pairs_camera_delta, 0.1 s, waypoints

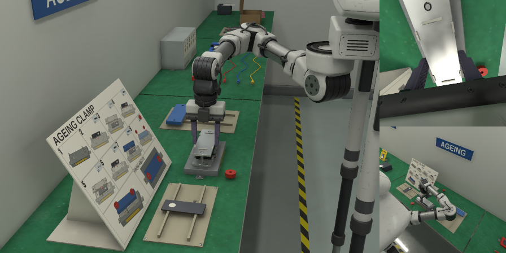R 49 41 1369, 2 92 40, 98 6 -19, 56. Base. Camera 657, -2 -92 -40

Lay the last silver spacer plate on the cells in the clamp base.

position x=+0 y=+8 z=+3 rotation rx=-0.3 ry=+0.0 rz=-0.1 grip=-10 | base forward=+0 left=+0 turn_left=+0.0
